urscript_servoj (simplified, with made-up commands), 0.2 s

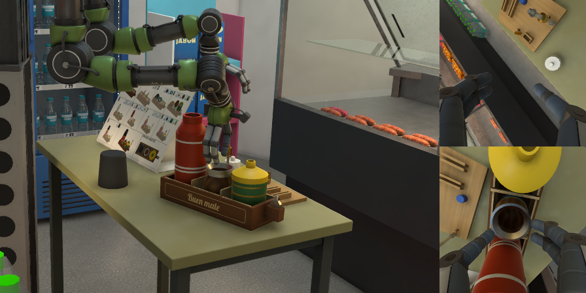R joints 8 -6 100 37 -77 112, 456 -207 153, 0 1 -100, -54 -84 -1, 56, tips 0 -37 146, 12 36 147, -12 35 147. L joints -12 2 106 -6 -107 -20, 545 114 247, 58 -25 -78, -64 45 -62, 64, tips 0 41 145, 12 -40 147, -12 -40 147. Torso joints 828. Base. Camera 212 -1893 666, 14 95 -28, 99 -13 5
right: servoj([0.1396, -0.1134, 1.7467, 0.6494, -1.3498, 1.9463])
right: rq_move(143)
right: set_thumb([0.000, -0.037, 0.146])
right: set_index([0.012, 0.036, 0.147])
right: set_middle([-0.012, 0.035, 0.147])
left: servoj([-0.2102, 0.0336, 1.8488, -0.1010, -1.8699, -0.3516])
left: rq_move(126)
left: set_thumb([0.000, 0.041, 0.145])
left: set_index([0.012, -0.040, 0.147])
left: set_middle([-0.012, -0.040, 0.147])
set_torso([0.828])
set_base([0.000, 0.000, 0.0000])

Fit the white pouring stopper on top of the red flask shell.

left: servoj([-0.2106, 0.1318, 1.5856, -0.1015, -1.8759, -0.2201])
left: rq_move(125)
set_base([0.000, 0.000, -0.0001])
